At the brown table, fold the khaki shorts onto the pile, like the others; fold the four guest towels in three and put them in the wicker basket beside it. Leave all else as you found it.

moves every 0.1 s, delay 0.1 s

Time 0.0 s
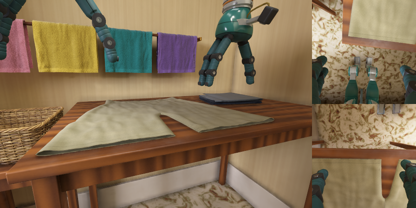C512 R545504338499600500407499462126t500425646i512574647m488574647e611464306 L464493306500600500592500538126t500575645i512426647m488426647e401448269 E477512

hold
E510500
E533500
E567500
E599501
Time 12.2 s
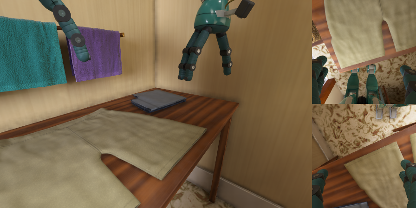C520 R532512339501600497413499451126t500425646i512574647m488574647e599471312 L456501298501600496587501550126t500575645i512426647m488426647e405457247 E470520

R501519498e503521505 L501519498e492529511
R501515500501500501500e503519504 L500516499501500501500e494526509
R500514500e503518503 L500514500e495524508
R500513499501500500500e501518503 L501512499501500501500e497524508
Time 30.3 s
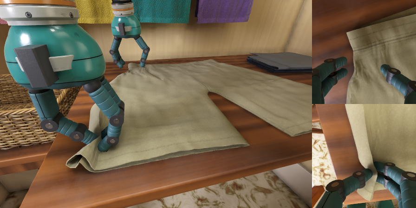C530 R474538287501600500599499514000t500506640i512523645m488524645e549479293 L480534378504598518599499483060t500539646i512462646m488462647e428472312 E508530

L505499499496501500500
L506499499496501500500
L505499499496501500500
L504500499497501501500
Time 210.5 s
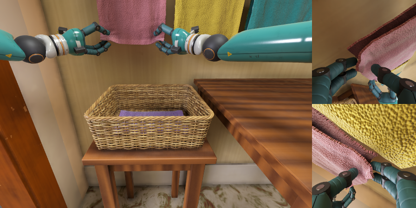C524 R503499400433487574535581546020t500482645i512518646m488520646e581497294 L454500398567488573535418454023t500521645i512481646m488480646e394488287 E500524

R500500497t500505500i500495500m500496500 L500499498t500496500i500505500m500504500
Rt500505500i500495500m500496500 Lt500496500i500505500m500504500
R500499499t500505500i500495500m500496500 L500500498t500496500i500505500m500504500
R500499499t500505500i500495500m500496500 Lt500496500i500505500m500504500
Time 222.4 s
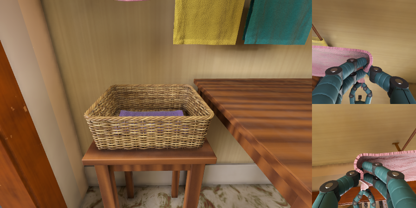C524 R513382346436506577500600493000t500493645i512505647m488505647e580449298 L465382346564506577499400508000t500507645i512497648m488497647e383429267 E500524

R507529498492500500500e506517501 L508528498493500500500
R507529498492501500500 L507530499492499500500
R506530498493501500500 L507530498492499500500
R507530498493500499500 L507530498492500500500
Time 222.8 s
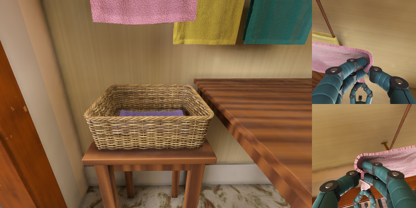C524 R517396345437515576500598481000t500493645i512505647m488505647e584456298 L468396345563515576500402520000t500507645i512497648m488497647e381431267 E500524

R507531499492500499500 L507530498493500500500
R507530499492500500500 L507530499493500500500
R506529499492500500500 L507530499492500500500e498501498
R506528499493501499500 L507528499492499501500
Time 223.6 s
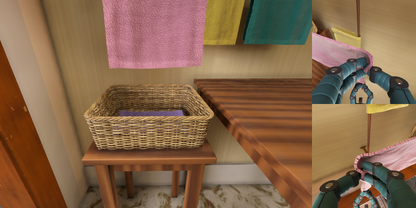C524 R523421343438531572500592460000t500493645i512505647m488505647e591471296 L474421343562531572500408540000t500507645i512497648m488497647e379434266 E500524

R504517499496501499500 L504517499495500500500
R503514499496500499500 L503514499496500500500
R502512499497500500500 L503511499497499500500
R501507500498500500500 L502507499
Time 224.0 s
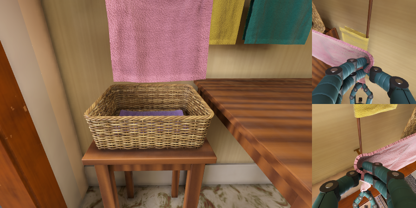C524 R524429343438536570500589454000t500494645i512505647m488505647e593475295 L476429343562536570500411546000t500507645i512497648m488497647e379436268 E500524

R501502500
hold
hold
hold
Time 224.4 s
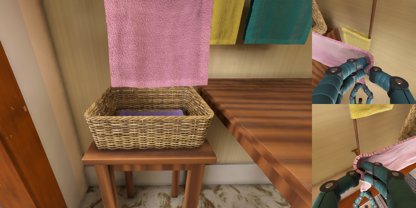C524 R525431343438537569500588453000t500494645i512505647m488505647e593476294 L476431343561537570499412547000t500507645i512497648m488497647e380436268 E500524

hold
hold
hold
B500499500
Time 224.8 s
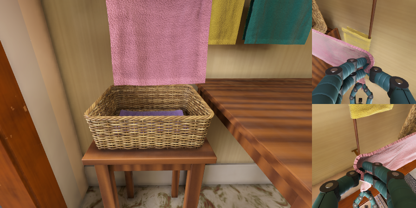C524 R525431343438537569500588453000t500494645i512505647m488505647e593476294 L476431343561537570499412547000t500507645i512497648m488497647e380436268 E500524

B500496500
B500493500
B500490500
B500487500
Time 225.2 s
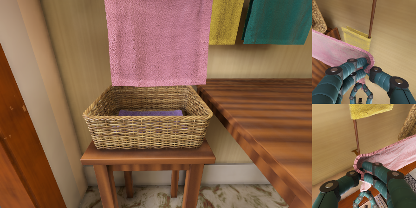C524 R525431343438537569500588453000t500494645i512505647m488505647e594476294 L476431343561537570499412547000t500507645i512497648m488497647e380436268 E500524

B500484501
B500482501
B500479500
B500476500
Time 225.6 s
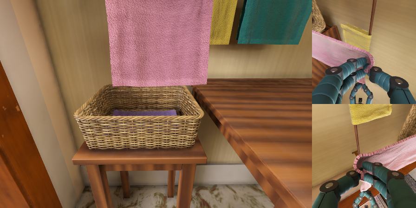C524 R525431343438537569500588453000t500494645i512505647m488505647e593476294 L476431343561537570499412547000t500507645i512497648m488497647e380436268 E500524

B500473501
B500471501
B500469501
B500467501
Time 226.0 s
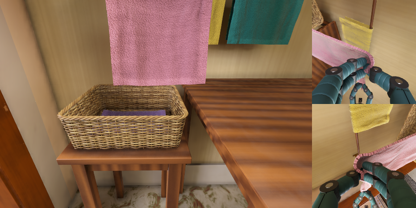C524 R525431343438537569500588453000t500494645i512505647m488505647e593476294 L476431343561537570499412547000t500507645i512497648m488497647e380436268 E500524

B500466501
B500465500
B499463500
B499462501
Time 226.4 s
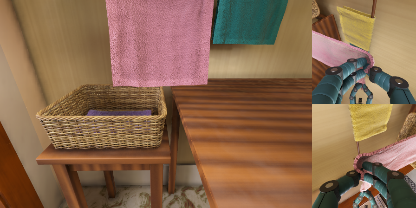C524 R525431343438537569500588453000t500494645i512505647m488505647e593476294 L476431343561537570499412547000t500507645i512497648m488497647e380436268 E500524

B500461501
B500460501
B500460501
B500461501
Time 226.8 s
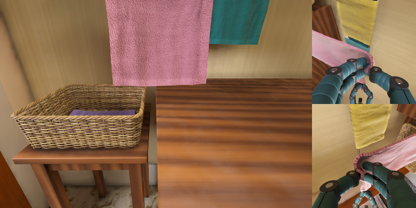C524 R525431343438537569500588453000t500494645i512505647m488505647e596476294 L476431343561537570499412547000t500507645i512497648m488497647e382436268 E500524

B500461501
B500461501
B500462501
B500463501
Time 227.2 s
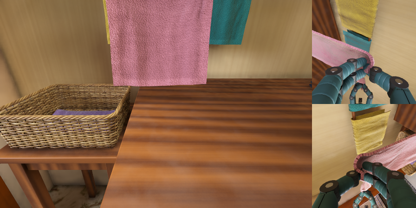C524 R525431343438537569500588453000t500494645i512505647m488505647e593476294 L476431343561537570499412547000t500507645i512497648m488497647e380436268 E500524

L499500500 B500465501
B500466501
B500468500
B500469500
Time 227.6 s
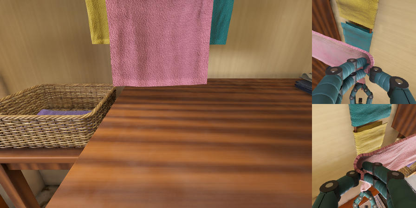C524 R525431343438537569500588453000t500494645i512505647m488505647e593476294 L476431343561537570499412547000t500507645i512497648m488497647e379436268 E500524

B500471501
B500474501
B500477501
B500479500
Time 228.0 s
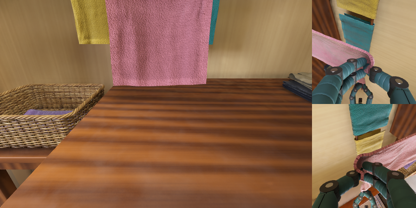C524 R525431343438537569500588453000t500494645i512505647m488505647e594476294 L476431343561537570499412547000t500507645i512497648m488497647e381436268 E500524

B500481500
B500484500
B500488501
B500491501
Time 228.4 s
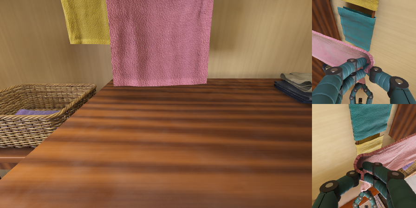C524 R525431343438537569500588453000t500494645i512505647m488505647e593476294 L476431343561537570499412547000t500507645i512497648m488497647e379436268 E500524

B500494500
hold
hold
hold
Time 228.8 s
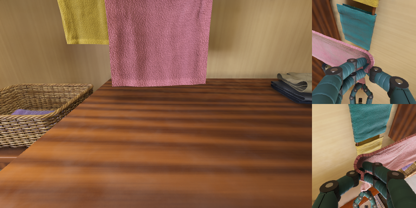C524 R525431343438537569500588453000t500494645i512505647m488505647e593476294 L476431343561537570499412547000t500507645i512497648m488497647e379436268 E500524

hold
hold
hold
hold
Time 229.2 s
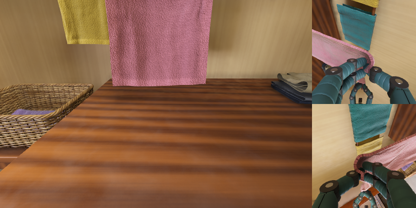C524 R525431343438537569500588453000t500494645i512505647m488505647e593476294 L476431343561537570499412547000t500507645i512497648m488497647e379436268 E500524

hold
hold
hold
hold
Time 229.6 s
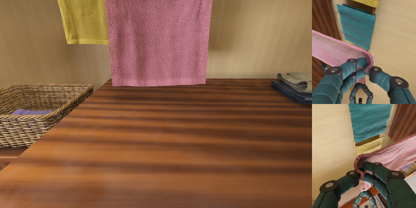C524 R525431343438537569500588453000t500494645i512505647m488505647e593476294 L476431343561537570499412547000t500507645i512497648m488497647e379436268 E500524

hold
hold
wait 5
Re511494495
Re525485489
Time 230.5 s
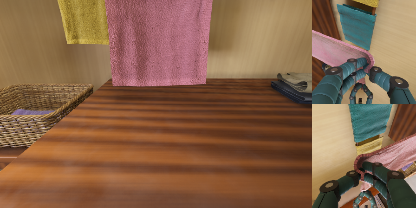C524 R525431343438537569500588453000t500494645i512505647m488505647e593476294 L476431343561537570499412547000t500507645i512497648m488497647e379436268 E500524

Re530479485
R501500500e529478483
Re528475481
R501500500e525476481
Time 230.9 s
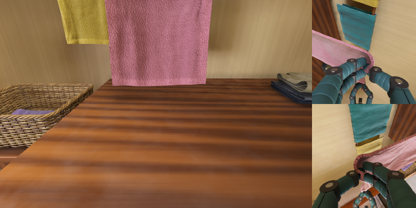C524 R524431343438537569501588453000t500494645i512505647m488505647e604468288 L476431343561537570499412547000t500507645i512497648m488497647e379436268 E500524

Re521474481
Re518474481
R501500500e516475481
R501500500e514475482
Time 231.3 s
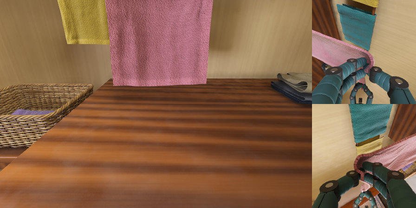C524 R524431343438538569501588453000t500494645i512505647m488505647e614457280 L476431343561537570499412547000t500507645i512497648m488497647e379436268 E500524

Re510478482
hold
hold
R500502501500500500500
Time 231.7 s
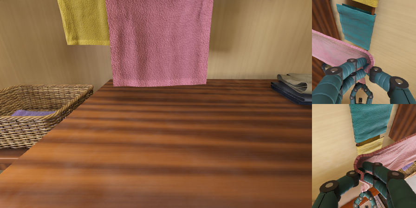C524 R525431343438537569501588453000t500494645i512505647m488505647e618449273 L476431343561537570499412547000t500507645i512497648m488497647e379436267 E500524

hold
hold
hold
hold
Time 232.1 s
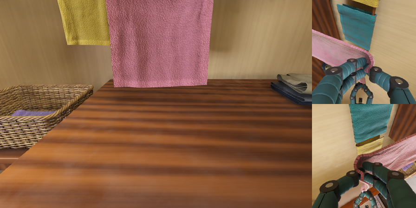C524 R525432343438537569501588453000t500494645i512505647m488505647e618449273 L476432343561537570499412547000t500507645i512497648m488497647e379436267 E500524

R500503500499501500500 L500503501
R500506500 L500507501499500500500
R500509501499501500500e503499496 L500510501498500500500
R501511501498501500500e503501497 L500511502498500500500
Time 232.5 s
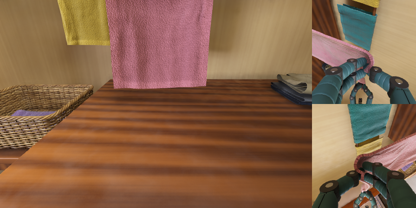C524 R525433343439538569500588452000t500494645i512505647m488505647e618449274 L476433343561537570499412548000t500507645i512497648m488497647e379436267 E500524

R501512501498501500500e501502499 L500513502498500500500
R500512501498501500500 L500513502498500501500
R500513501498501500500 L500513503498500501500
R500514502498501500500 L501514503498500500500
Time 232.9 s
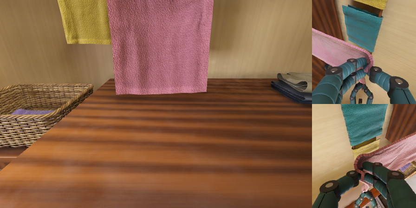C524 R525437343440540569500586450000t500494645i512505647m488505647e619449273 L476437344561540568500413550000t500507645i512497648m488497647e379438268 E500524

R500514503498501499500 L501514503498500500500
R500513503498501499500 L500512503498500500500
R500511504498501500500 L500511505498500500500
R500510507498500500500 L500510507498500501500
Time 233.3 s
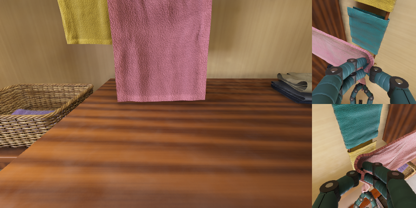C524 R525443344441542569499585447000t500494645i512505647m488505647e619451273 L476443345561542567500415553000t500507645i512497648m488497647e379439269 E500524

R501510511 L501509511
R501510513499501499500 L501509513498499500500
R500509514498501499500 L500510515498499500500
R499509515498501500500 L499510515499499501500
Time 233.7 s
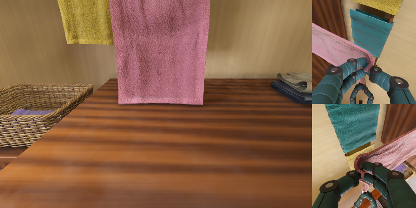C524 R525447349442544568500584445000t500494645i512505647m488505647e618453275 L477447349561544566500416555000t500507645i512497648m488497647e380441272 E500524

R500511515 L500511515499499501500
R500513515499501500500 L500512515498499500500
R501514515498501499500 L500513516498500500500
R500515516498501499500 L500514516498500500500e506503508
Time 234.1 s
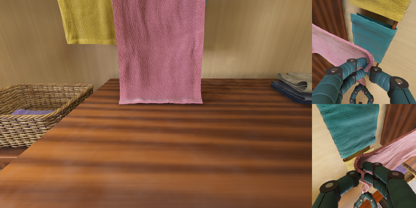C524 R525451354442546568499583444000t500494645i512505647m488505647e616455278 L477452355559546566501417556000t500507645i512497648m488497647e383443275 E500524

R500516517498501500500 L500516517498499501500e507501508
R500517517497501500500 L500517517498499501500e507504509
R501518518497501500500 L500518518497499500500
R501518518498501499500 L500517518497499500500
